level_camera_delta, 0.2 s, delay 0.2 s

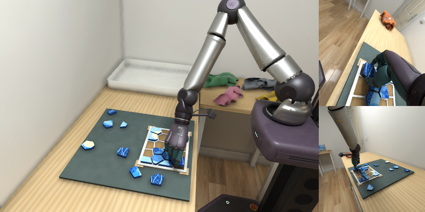R 105 612 609, -1 100 -2, -30 -3 -95, 26, tips 15 17 124, 15 74 125, 6 43 68, -10 41 61, -22 41 55. Base. Camera 659, 3 53 85, 100 -5 0

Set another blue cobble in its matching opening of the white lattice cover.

R502506499500500500485t500506499i500494499m500500500r500500500l500500500 B500500500
